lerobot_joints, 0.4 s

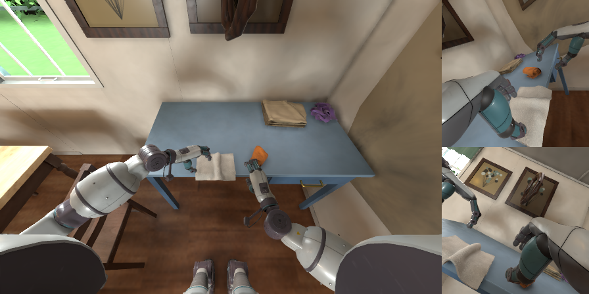R joints -9 47 -41 129 -67 -45 97, 437 -131 908, 73 17 -67, 67 5 74, 59, tips 21 18 153, 30 97 155, 5 98 155. L joints 16 50 -35 121 57 -41 -7, 492 101 900, 11 -29 -95, -62 72 -29, 72, tips 22 -12 153, 30 -104 155, 6 -106 155. Torso joints 571. Base. Head 0 52. Camera 99 0 1543, 61 0 -79, 0 -100 0
{"right_j1.pos": -8.7, "right_j2.pos": 46.9, "right_j3.pos": -41.4, "right_j4.pos": 129.3, "right_j5.pos": -67.2, "right_j6.pos": -44.8, "right_j7.pos": 97.3, "right_grip.pos": 50, "right_thumb_x.pos": 21.0, "right_thumb_y.pos": 17.7, "right_thumb_z.pos": 153.2, "right_index_x.pos": 29.9, "right_index_y.pos": 97.5, "right_index_z.pos": 154.6, "right_middle_x.pos": 5.5, "right_middle_y.pos": 97.7, "right_middle_z.pos": 154.9, "left_j1.pos": 16.0, "left_j2.pos": 49.5, "left_j3.pos": -35.5, "left_j4.pos": 121.3, "left_j5.pos": 56.5, "left_j6.pos": -41.2, "left_j7.pos": -6.8, "left_grip.pos": 61, "left_thumb_x.pos": 21.5, "left_thumb_y.pos": -12.3, "left_thumb_z.pos": 153.4, "left_index_x.pos": 30.0, "left_index_y.pos": -104.5, "left_index_z.pos": 154.6, "left_middle_x.pos": 5.7, "left_middle_y.pos": -105.6, "left_middle_z.pos": 154.5, "t1.pos": 570.9, "forward.pos": 0.0, "left.pos": 0.0, "turn_left.pos": 0.0, "pan.pos": 0.1, "tilt.pos": 52.1}

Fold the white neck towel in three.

{"right_j1.pos": -8.6, "right_j2.pos": 43.3, "right_j3.pos": -43.3, "right_j4.pos": 125.8, "right_j5.pos": -75.8, "right_j6.pos": -44.5, "right_j7.pos": 102.1, "right_grip.pos": 50, "right_thumb_x.pos": 21.1, "right_thumb_y.pos": 17.5, "right_thumb_z.pos": 153.2, "right_index_x.pos": 29.8, "right_index_y.pos": 97.2, "right_index_z.pos": 154.6, "right_middle_x.pos": 5.5, "right_middle_y.pos": 97.8, "right_middle_z.pos": 154.8, "left_j1.pos": -2.1, "left_j2.pos": 43.7, "left_j3.pos": -23.1, "left_j4.pos": 126.8, "left_j5.pos": 33.7, "left_j6.pos": -33.9, "left_j7.pos": 8.6, "left_grip.pos": 57, "left_thumb_x.pos": 21.5, "left_thumb_y.pos": -16.1, "left_thumb_z.pos": 153.4, "left_index_x.pos": 30.0, "left_index_y.pos": -101.4, "left_index_z.pos": 154.7, "left_middle_x.pos": 5.7, "left_middle_y.pos": -103.9, "left_middle_z.pos": 154.5, "t1.pos": 569.3, "forward.pos": 0.0, "left.pos": 0.0, "turn_left.pos": 0.0, "pan.pos": 0.2, "tilt.pos": 52.1}
